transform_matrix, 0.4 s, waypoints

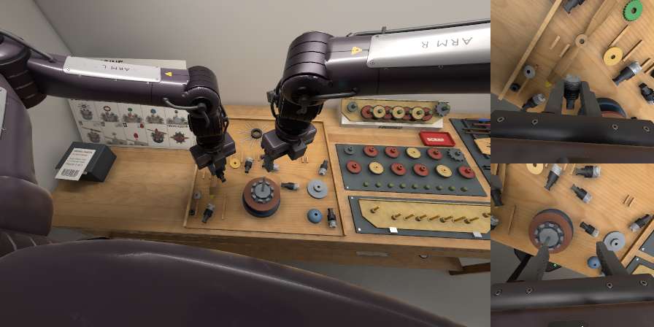R 435 -8 189, 4 1 -100, 65 -76 2, 70. L 424 173 96, 0 0 -100, 69 -73 0, 23. Base. Head 13 58. Camera 124 17 651, 52 12 -85, 23 -97 0
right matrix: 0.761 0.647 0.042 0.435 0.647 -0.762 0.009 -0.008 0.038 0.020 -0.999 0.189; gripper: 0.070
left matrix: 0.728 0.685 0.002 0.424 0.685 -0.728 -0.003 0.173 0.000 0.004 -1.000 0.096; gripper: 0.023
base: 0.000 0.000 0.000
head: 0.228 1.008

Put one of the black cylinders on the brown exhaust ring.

right matrix: 0.532 0.846 0.029 0.473 0.847 -0.532 0.009 -0.026 0.023 0.020 -1.000 0.177; gripper: 0.036
left matrix: 0.496 0.868 -0.001 0.414 0.868 -0.496 -0.011 0.135 -0.010 0.005 -1.000 0.103; gripper: 0.009
